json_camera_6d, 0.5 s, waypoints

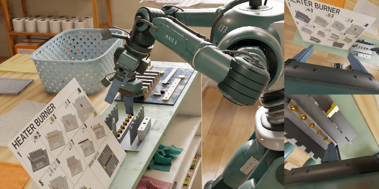R -46 58 1714, 6 92 40, -71 -24 67, 0. L -66 -14 1238, -41 79 46, 25 -39 88, 110. Base. Camera 792, -5 -92 -40
{"right": {"position": [-0.046, 0.058, 1.714], "rotation": [-0.707, 0.318, -0.632, -0.705, -0.245, 0.666], "gripper": 0.000}, "left": {"position": [-0.066, -0.014, 1.238], "rotation": [-0.878, -0.477, 0.036, 0.250, -0.394, 0.885], "gripper": 0.110}, "base": [0.000, 0.000, 0.000]}

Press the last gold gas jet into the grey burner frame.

{"right": {"position": [-0.045, 0.073, 1.720], "rotation": [-0.707, 0.318, -0.632, -0.705, -0.245, 0.666], "gripper": 0.000}, "left": {"position": [-0.066, -0.014, 1.238], "rotation": [-0.878, -0.477, 0.036, 0.250, -0.394, 0.885], "gripper": 0.110}, "base": [0.000, 0.000, 0.000]}
